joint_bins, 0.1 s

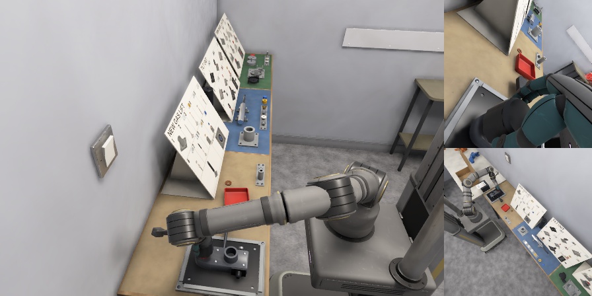R joints -60 58 -54 66 11 94 118, 479 159 97, -1 -1 -100, -26 -96 1, 54, tips 13 3 104, 20 68 105, 6 69 105. Torso joints 450. Base. Camera 371 668 807, 9 -79 -61, -99 -12 1

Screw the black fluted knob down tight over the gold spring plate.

112 115 123 155 116 93 100 202 128 128 128 128 129 128 128 128 128 129 128 128 128
